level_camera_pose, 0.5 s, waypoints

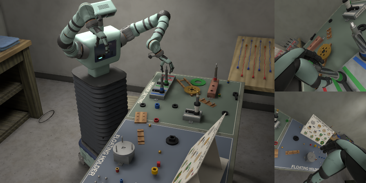R -199 586 1510, 0 100 0, 64 0 -77, 81, tips 13 -10 103, 18 89 104, 3 90 105. L 168 923 1919, 0 100 0, -95 0 31, 38, tips 13 -14 105, 21 -64 106, 5 -64 106. Base. Camera 1952, -2 49 87, 100 3 0
R450646628500600500564500423081t500500500i500500500m500500500 L542731730500600500405500531038t500500500i500500500m500500500 B500500500

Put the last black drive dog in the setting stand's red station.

R450646627 L542712730500600500405500531038m500501500
